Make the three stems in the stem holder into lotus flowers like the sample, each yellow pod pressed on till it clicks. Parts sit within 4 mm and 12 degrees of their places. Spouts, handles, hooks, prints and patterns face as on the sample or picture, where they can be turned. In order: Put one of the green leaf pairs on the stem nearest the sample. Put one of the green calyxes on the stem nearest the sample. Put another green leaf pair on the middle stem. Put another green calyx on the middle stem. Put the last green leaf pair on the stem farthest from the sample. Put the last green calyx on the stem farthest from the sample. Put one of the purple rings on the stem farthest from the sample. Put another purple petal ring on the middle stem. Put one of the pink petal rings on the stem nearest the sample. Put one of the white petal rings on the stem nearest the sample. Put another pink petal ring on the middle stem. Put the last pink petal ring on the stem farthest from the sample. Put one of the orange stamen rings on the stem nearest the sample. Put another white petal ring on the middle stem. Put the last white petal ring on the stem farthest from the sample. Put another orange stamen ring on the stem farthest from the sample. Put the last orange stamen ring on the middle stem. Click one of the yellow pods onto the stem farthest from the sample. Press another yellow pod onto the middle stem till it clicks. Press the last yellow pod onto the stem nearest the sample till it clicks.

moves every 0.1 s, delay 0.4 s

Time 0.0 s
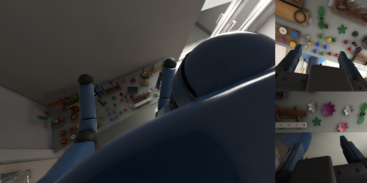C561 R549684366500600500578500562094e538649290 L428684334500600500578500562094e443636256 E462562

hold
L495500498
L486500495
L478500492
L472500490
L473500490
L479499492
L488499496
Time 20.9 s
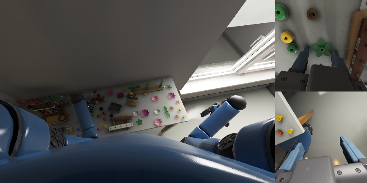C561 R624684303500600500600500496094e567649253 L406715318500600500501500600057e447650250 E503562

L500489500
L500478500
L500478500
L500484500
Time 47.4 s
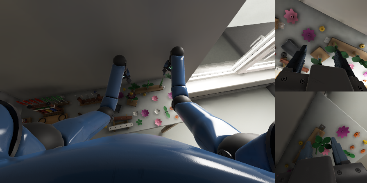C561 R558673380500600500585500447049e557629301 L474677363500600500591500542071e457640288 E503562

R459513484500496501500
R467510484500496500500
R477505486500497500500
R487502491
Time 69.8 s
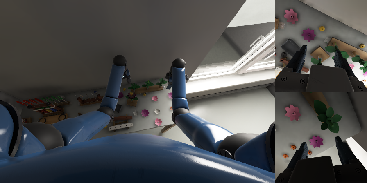C561 R565688364499600500523500597072e559640284 L474677363500600500591500542071e457640288 E503562

R507521493500504500500
R503513497
R501506499
hold
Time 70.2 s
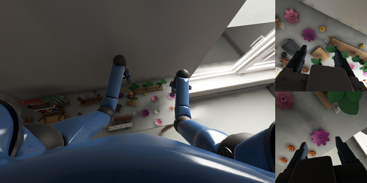C561 R573703356500600500533500594072e561644277 L474677363500600500591500542071e457640288 E503562

hold
hold
hold
R500511500
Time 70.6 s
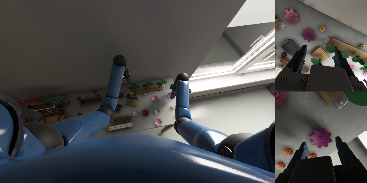C561 R574706355499600500535500594072e562644276 L474677363500600500591500542071e457640288 E503562

R500522500
R500519499
R500511500
R500505500
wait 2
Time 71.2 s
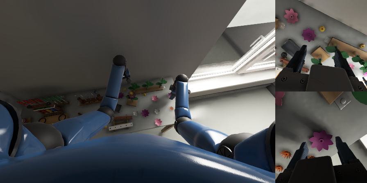C561 R574712355500600500535500594072e562644277 L474677363500600500591500542071e457640288 E503562

R500500499500500499487
hold
hold
hold
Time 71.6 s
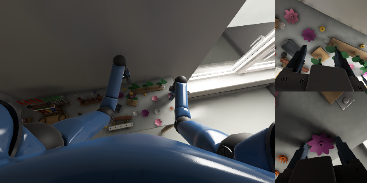C561 R574714356500600500535500594072e562644277 L474677363500600500591500542071e457640288 E503562

hold
hold
R500500500
R499490501499501501500
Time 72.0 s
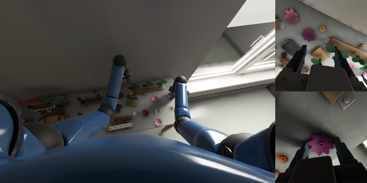C561 R575714356500600501535499594061e562644277 L474677363500600500591500542071e457640288 E503562

R498480502500503500500
R496469504500508500500
R492461505500512500500
R490457509500514500500
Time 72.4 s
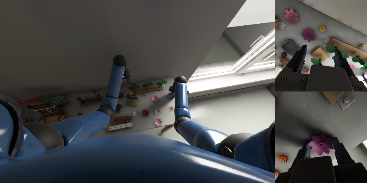C562 R574714355500600500535500594059e561644277 L474677363500600500591500542071e457640288 E503562

R488456511500515500500
R484457514500515500500
R482460516499515500500
R479463519499515500500
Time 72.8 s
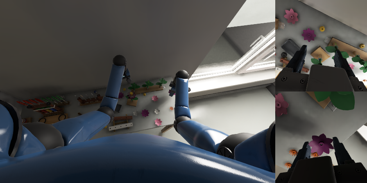C561 R572699358500600500547499588059e561643278 L474677363500600500591500542071e457640288 E503562

R475468522500515500500
R473477523500514501500
R474485522500512501500
R480493518500509500500
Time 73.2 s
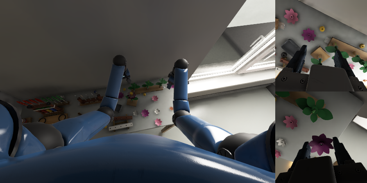C561 R563678365501600500569500572059e558639288 L474677363500600500591500542071e457640288 E503562

R486499513500506500500
R493501506
R498501501501501500500
hold
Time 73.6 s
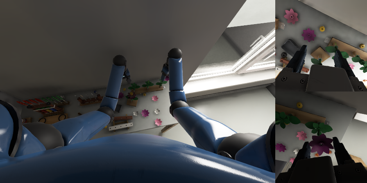C561 R553671374500600500580500559059e555634295 L474677363500600500591500542071e457640288 E503562

hold
R501504499500503501500
R502508499500505501500
R501509500500504500500
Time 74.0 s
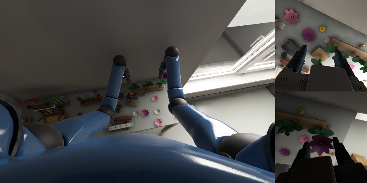C562 R550672376500600500583500556059e553632298 L474677363500600500591500542071e457640288 E503562

R500510501
R500517501
R500523499
R500519499
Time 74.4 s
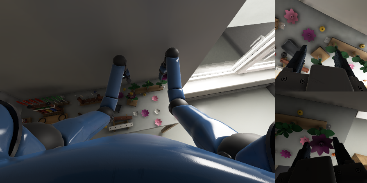C561 R551674376499600500585500552059e554632298 L474677363500600500591500542071e457640288 E503562

R500511500
R500505500
hold
hold
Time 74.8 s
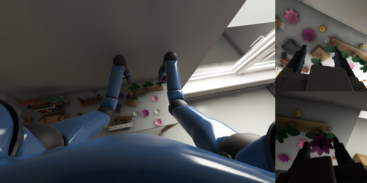C561 R550683376500600500586500551059e554633297 L474677363500600500591500542071e457640288 E503562

hold
R500499500500500500512
hold
hold
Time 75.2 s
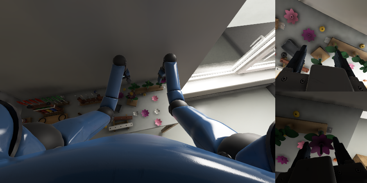C561 R550684376500600500586500551059e554633296 L474677363500600500591500542071e457640288 E503562

hold
hold
hold
R500495498 L502497495501500500500
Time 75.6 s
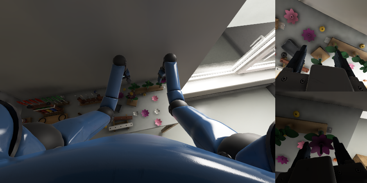C561 R550684376500600500586500551061e554633296 L474677363500600500591500542071e457640288 E503562

R501487494 L505494485503500499500
R502485483 L510491473506500498500
R504489466 L516489462508500497500
R506496454 L521491456507500497500
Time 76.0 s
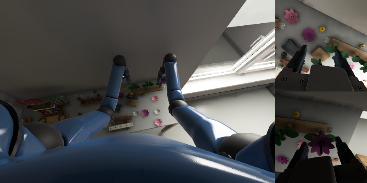C561 R550684376500600500586500551071e554633296 L474677363500600500591500543071e457640288 E503562

R506501449 L526496455505500497500
R506505449 L529505457501500498500
R506508451500499500500 L531514460496501500500
R506509452 L532522464493500502500
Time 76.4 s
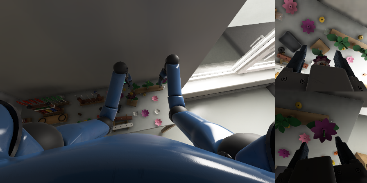C562 R552679363500600501586500551071e555640285 L481672347504599511590492542071e456647271 E503562

R506509452500500500500 L531529468490500504500
R507509451 L531534472492500504500
R507509450498500500500 L530537477496500502500
R506508452 L528539481
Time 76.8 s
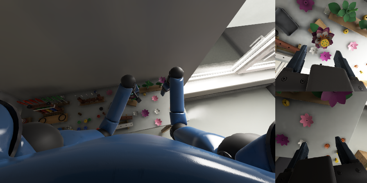C561 R555681343500600501585500552071e556646270 L493676331504599510591492542071e455649262 E503562

R505508455 L526539485
R504507463 L521534489
R503505473 L515526493
R502503485 L509516496
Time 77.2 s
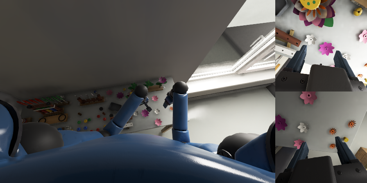C561 R558685319500600500585500552071e556650242 L508694319499600500591501542071e458649259 E503562

R501501494 L504507499
R500500499
R499500501500499500500
hold
